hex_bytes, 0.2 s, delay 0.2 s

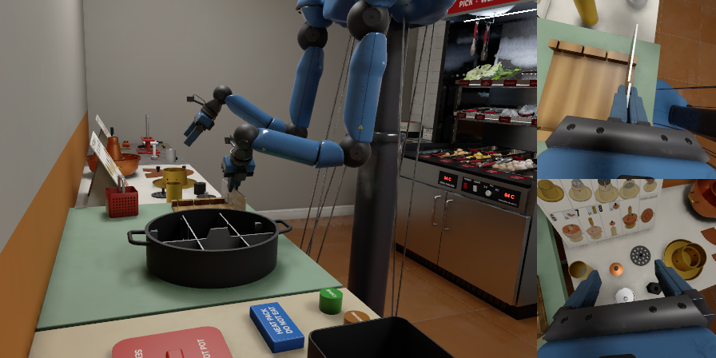R -313 204 1692, -61 79 5, -19 -21 96, 94. L -105 320 1364, -20 82 54, 93 -1 36, 7. Base. Camera 1210, 1 21 98, 100 -4 0

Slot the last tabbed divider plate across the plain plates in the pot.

8008008008008008000007FD7A36C688A7EF72CFF5800800800
